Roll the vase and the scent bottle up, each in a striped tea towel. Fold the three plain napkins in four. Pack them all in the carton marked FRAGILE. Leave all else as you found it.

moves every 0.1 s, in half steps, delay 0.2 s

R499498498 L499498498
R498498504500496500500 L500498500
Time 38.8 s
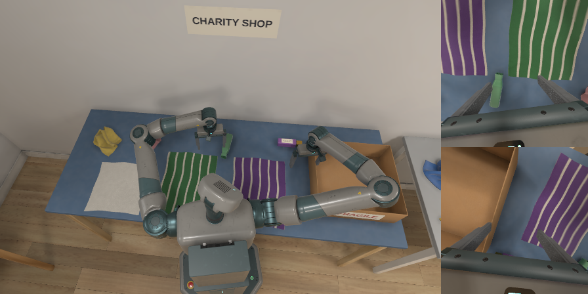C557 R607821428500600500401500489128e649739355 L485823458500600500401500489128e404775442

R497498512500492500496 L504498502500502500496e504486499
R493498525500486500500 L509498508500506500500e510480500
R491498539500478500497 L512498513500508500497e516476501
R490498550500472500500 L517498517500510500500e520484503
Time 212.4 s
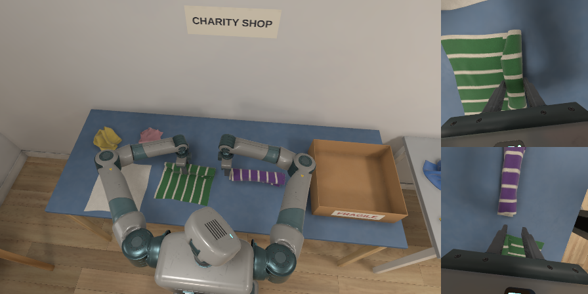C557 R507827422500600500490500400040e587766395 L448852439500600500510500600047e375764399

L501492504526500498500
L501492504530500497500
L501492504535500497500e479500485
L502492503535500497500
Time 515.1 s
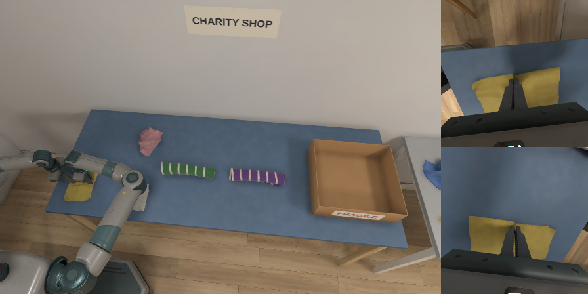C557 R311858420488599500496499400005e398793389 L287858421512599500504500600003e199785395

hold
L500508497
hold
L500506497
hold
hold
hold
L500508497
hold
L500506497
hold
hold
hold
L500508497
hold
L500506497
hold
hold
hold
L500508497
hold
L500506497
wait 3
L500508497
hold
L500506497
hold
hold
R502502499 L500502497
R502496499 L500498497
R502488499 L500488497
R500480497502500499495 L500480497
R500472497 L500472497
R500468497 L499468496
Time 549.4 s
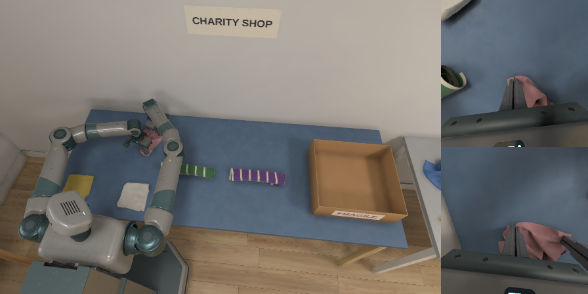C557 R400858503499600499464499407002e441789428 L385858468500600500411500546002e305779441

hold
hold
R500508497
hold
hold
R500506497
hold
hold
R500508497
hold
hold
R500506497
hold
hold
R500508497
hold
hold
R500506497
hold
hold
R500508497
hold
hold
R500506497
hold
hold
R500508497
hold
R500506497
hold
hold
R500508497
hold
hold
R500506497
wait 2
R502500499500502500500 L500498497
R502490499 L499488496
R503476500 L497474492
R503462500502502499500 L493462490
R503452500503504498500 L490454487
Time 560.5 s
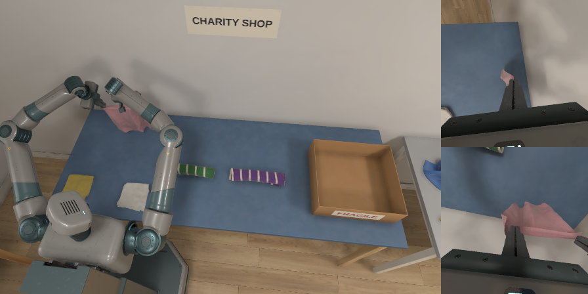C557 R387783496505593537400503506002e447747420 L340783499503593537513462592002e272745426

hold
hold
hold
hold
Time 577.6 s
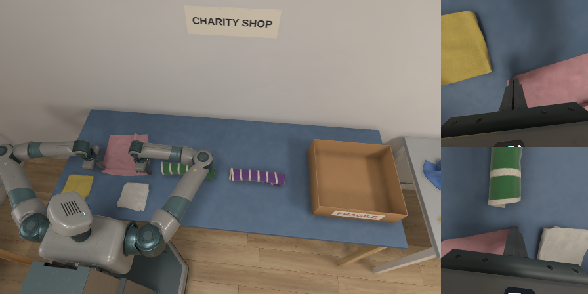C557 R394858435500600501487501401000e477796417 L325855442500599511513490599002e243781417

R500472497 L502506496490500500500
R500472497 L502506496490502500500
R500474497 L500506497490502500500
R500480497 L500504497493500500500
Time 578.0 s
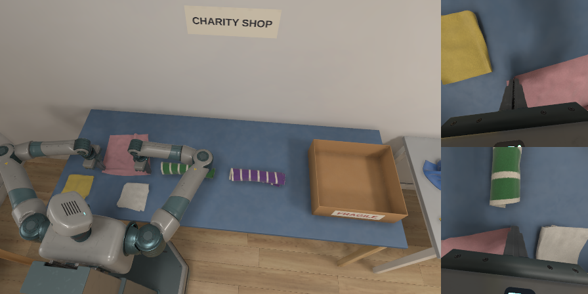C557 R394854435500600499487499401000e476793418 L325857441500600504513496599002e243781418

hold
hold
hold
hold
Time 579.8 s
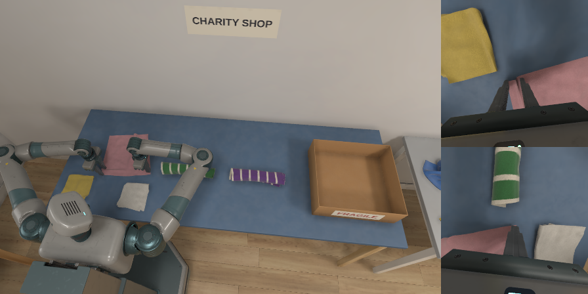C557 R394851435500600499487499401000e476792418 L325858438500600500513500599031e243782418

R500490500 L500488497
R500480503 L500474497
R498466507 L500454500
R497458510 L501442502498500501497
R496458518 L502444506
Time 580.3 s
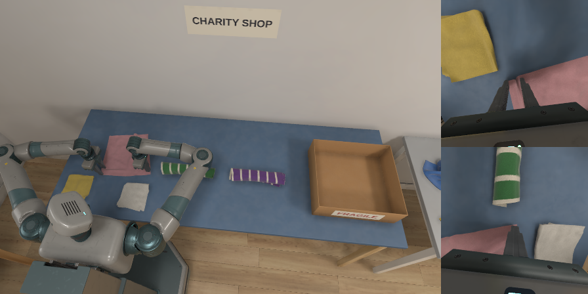C557 R394849435500600499487499401000e476791418 L325855438500600500513500599031e243782417

R495464526 L501454512498500501497
R491474539 L500466527
R487478550503498500500 L499470543500498500497
R485480561 L497476560
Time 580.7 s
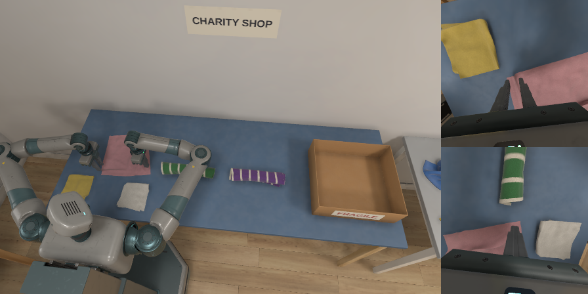C557 R393842439500600499487499401000e474787419 L325846439500600499513501599025e243777417

R485480571503498500500 L496478572501498502497
R484484576500498500500 L496482582503498500500e525490517
R484486579500498500500 L499484586503498500497
R484490579 L497486587
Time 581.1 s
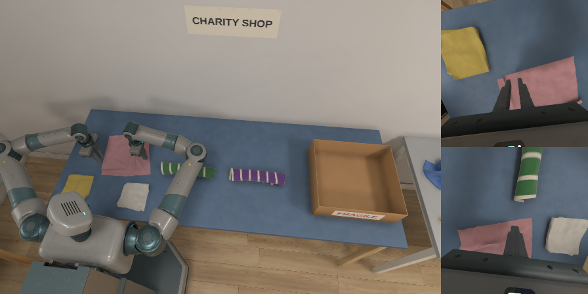C557 R389839453500600500488500401000e467784422 L324842453500600499512501599019e246775420

R484490579503498500500 L496488582501496502497
R483494575503496500500 L497494577
R483498572503496500500e446488515 L499498570503496500497
R484502569503496500500 L500500564503496500500e531502519
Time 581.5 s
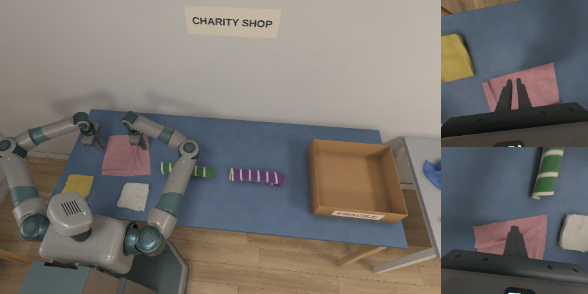C557 R386837467500600499490499401000e458783425 L323840468500600499510501599013e252774423

R486506568503494500500 L501504562502494499500e531504519
R484510566503494500500 L501506562503494500500e535504521
R487516567503494500500 L500512560503494500497e535510521
R484522566503494500500 L501516559503494500500e538512521
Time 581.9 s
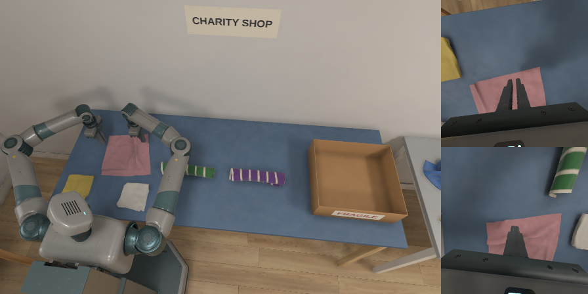C557 R383838480500600499493499400000e449781427 L323841480500600499507501600010e257775427

R486524565503494500500 L503518558500494500495
R486526562 L505518554
R487526557503496500500 L504518549503496500500
R489522546503496500500 L503516538503496500500
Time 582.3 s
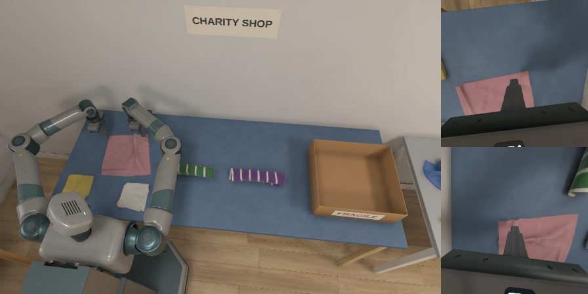C557 R380843493500600499497499400000e436782429 L323845491500600498504502600000e264777431

R492516533 L502512526503496500500
R497508517 L502506513
hold
hold
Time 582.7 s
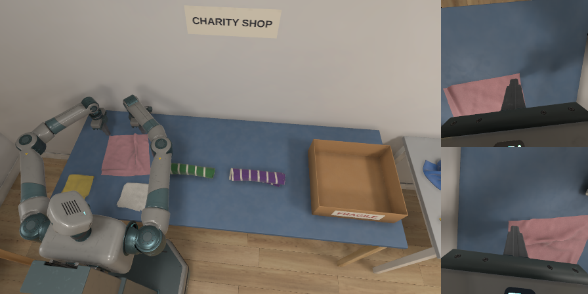C557 R378846500500600499498499400000e426784429 L323848497500600499501501600000e268779432

hold
hold
hold
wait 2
L503496498
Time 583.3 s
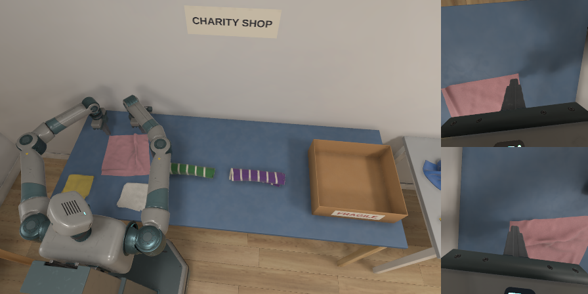C557 R378847500500600500498500400000e427784429 L324848498500600500501500600000e268779432

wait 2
R500504497 L500502497
R502512499500498500500 L500510497
R502522499 L499520498
R503530498 L499526498
R503536498 L499530498
R503536498 L499532498
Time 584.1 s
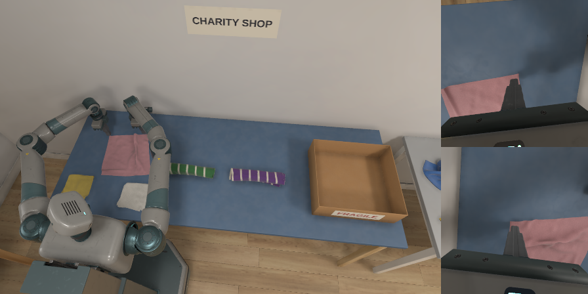C557 R378849500500600500499500400000e426786429 L323850498500600500501500600000e268781433

R503528498 L500526500
R502522499 L500518500
L500510497
R502504496
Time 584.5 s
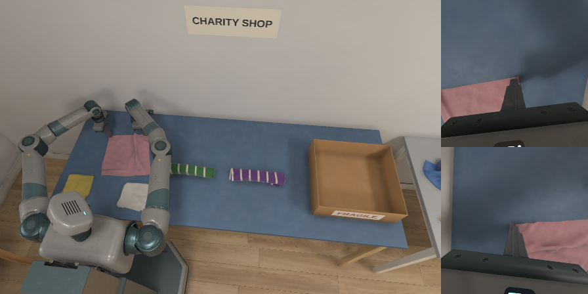C557 R378856500500600500499500400000e426790429 L323856498500600500501500600000e268784433

L500498497
hold
hold
hold
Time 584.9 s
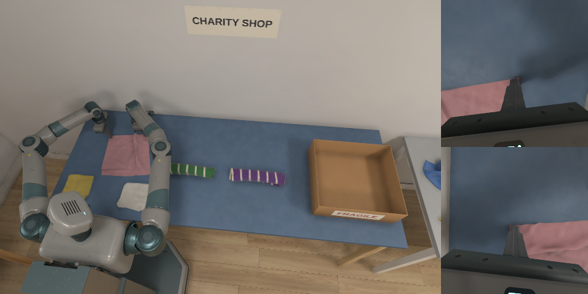C557 R378857500500600500499500400000e426790429 L323857498500600500501500600000e268784433

L502498499
R502500496 L502500499
L503502498
R503502498 L502502496
R509502498 L502502499
R514502499
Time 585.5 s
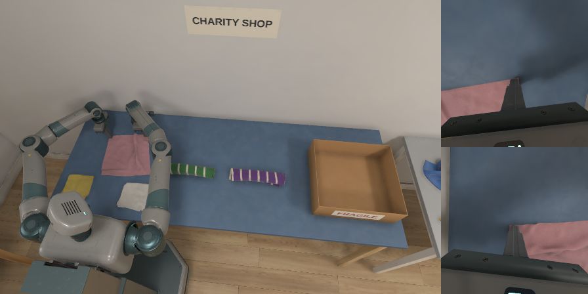C557 R378857500500600500499500400000e426790429 L323857498500600500501500600000e268784433

R517502500 L500502500
R518502501 L500502500
R520502500 L500502500
R520502500 L501502502
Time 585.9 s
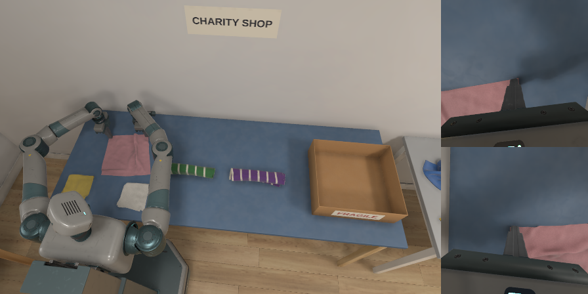C557 R381858501500600500499500400000e427791429 L323858498500600500501500600000e268785433

R520502500 L501502502
R520502503 L500500503
R521502502
R521502502
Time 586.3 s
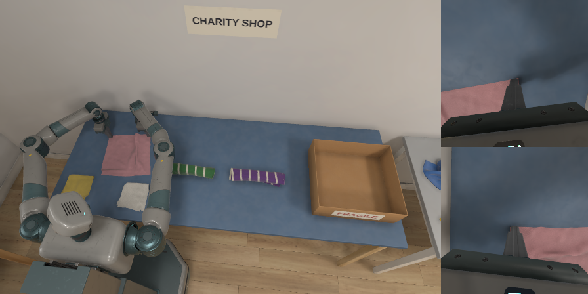C557 R384858502500600500499500400000e429791429 L323858499500600500501500600000e269785433

R521502502 L500500500
R521502502 L501502502
R520502500 L500502503
R520502500
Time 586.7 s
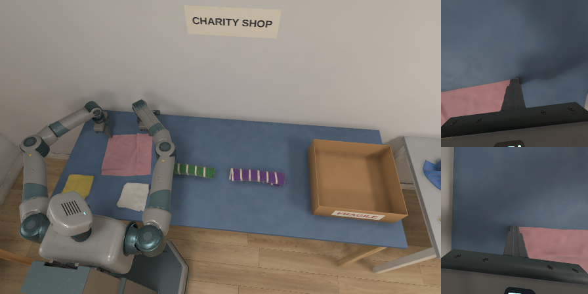C557 R387858503500600500499500400000e431791429 L322858499500600500501500600000e269785433

R520502500 L498500501
R520502500
R514502499 L500500500
R509502498
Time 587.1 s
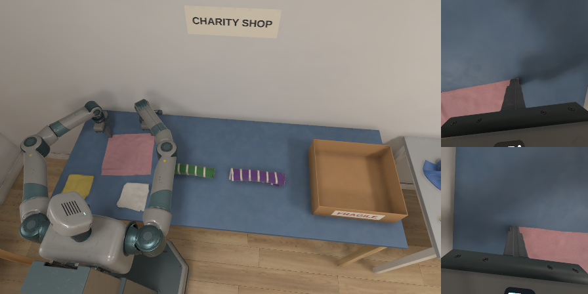C557 R390858503500600500499500400000e433791429 L322858500500600500501500600000e269785433

hold
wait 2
R503492498 L502490499
R502480496500500497500 L502480499
R502464496 L502462496
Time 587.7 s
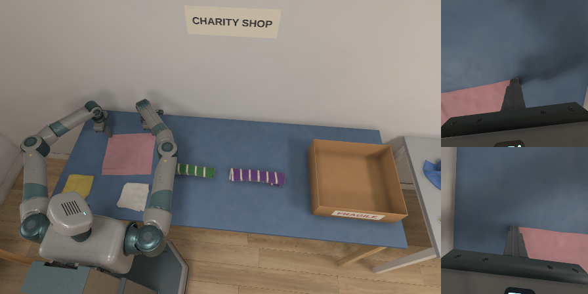C557 R391858504500600500499500400000e433791429 L322858500500600500501500600000e269785433

R501448494502500499510 L502450493501500502510
R501440492500500500507 L503442490501498502507
R502440486500500500510 L505442486
R499442476 L505440479
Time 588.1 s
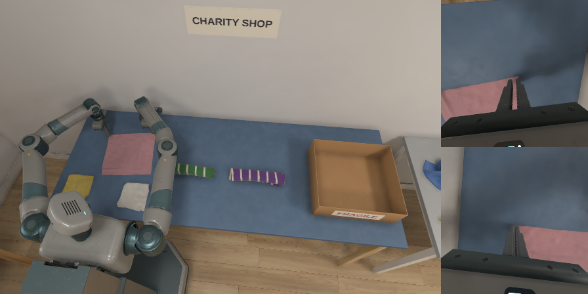C557 R391850503501600500499500400005e434787429 L322850500500600500501500600010e269781433

R498442464500498500509 L507442472500500500511
R497446452e539474496 L508444464500498500500e488472491
R497448445500498500506 L510448456500498500511e486472491
R496456441 L509458451e487476492
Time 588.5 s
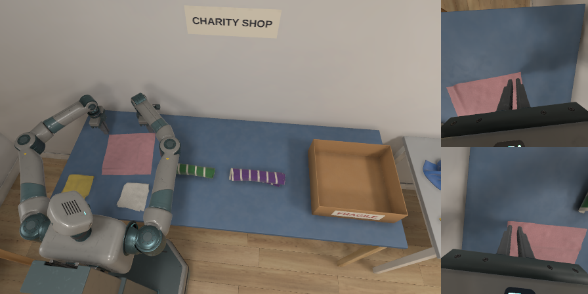C557 R391840498501600501500501400015e440782428 L323840495500600501500499600015e266776431

R493466440498498501504 L510464450498498501505
R494474442 L512474449
R494478442498498501505 L512476446499498498505
R494482438 L513482440
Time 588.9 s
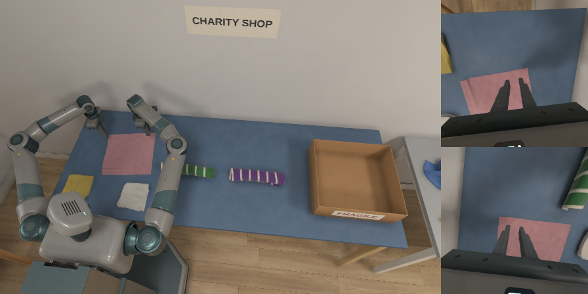C557 R390834488501600501501501400025e448779427 L325833487499600501499499600025e262772429

R494484435498498501504 L511484437499498498504
R494486438 L512486436
R494490442 L512490439
R496494451 L511492447498500501500e490492493
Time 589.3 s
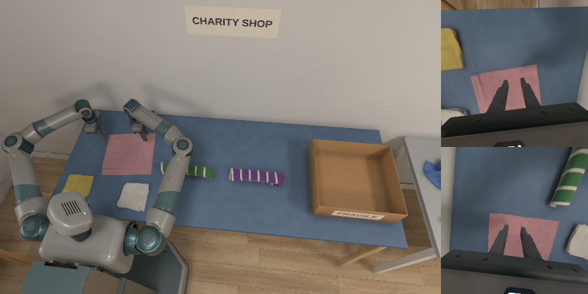C557 R388831477501600501502501400034e455779426 L327831476500600501498499600034e258771426

R497498462 L507496460
R501498477 L505496476
R500498490499498498503
hold
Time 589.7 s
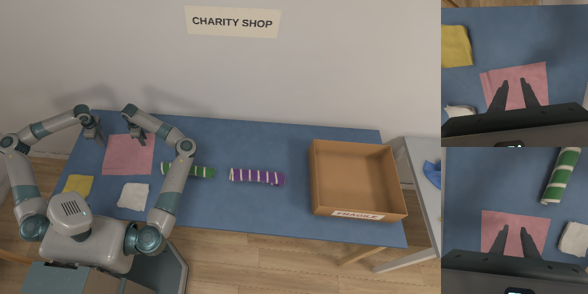C557 R388830470501600501502501400034e458780425 L328830469500600501498499600034e256770425

R500498497500500500500
hold
L502498496
hold
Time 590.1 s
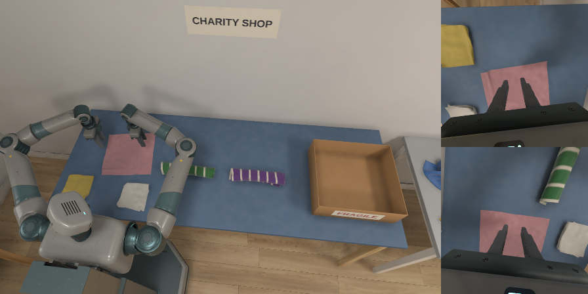C557 R387830470501600500503500400037e458780425 L328830469500600500498500600034e256770425

hold
hold
R500506497 L502506496
R500514497 L502514496
R500528497 L502528496500498500500
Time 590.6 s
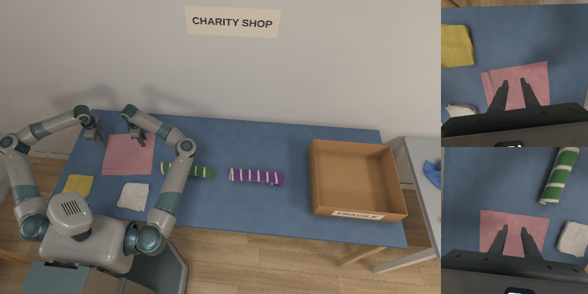C557 R388830470501600500502500400037e458780425 L328830468500600500498500600034e256770425

R499538498 L502538496
R498546497498498501500 L501546494
R498550497 L501550494
R499552496e503526500 L501552494
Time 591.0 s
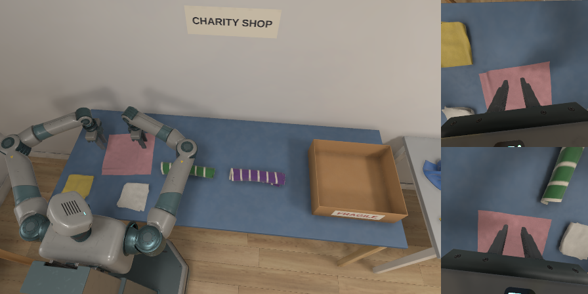C557 R387836470501600500502500400037e458782425 L328836468500600500497500600034e255772425

R501552494 L501552494e500528503
R500550497 L501552494502498499500e498522501
R500550497501498502500 L502550496e498524501
R500552497 L502550496e502528503
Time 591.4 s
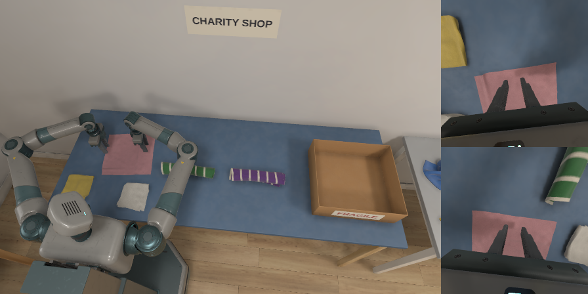C557 R387846469501600500503500400037e458787425 L328846467500600500497500600034e255778425

R502548499 L503546498500500500500
R502536499 L502536499
R503526498 L502526499
R500512497 L502512499
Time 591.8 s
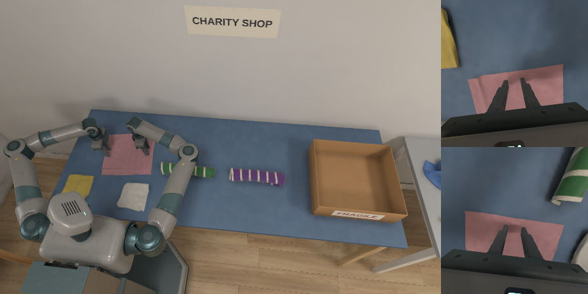C557 R387856469500600500504500400037e459794425 L328856467500600500496500600034e254783426

R500504497
L500500497
hold
hold
hold
